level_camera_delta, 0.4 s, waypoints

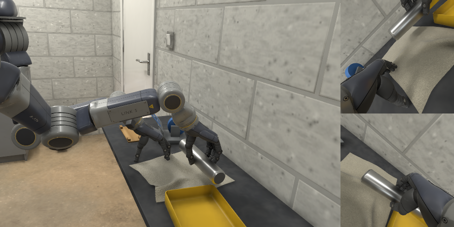R 108 389 728, 0 100 -1, 92 0 39, 35, tips 14 20 124, 21 70 125, 4 71 125, -12 72 121, -28 70 109. L -44 467 871, 1 100 0, -97 0 -24, 96, tips 14 10 124, 22 -105 125, 6 -101 125, -13 -104 122, -27 -100 105. Base. Camera 483, 1 32 95, 100 -5 0

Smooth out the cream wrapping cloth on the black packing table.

R500499501501499500485t500527493i499485496m500494498r500498500l500498500 L495506524500510503499t501501500i499500500m495489499r500499500l499496498 B500500500
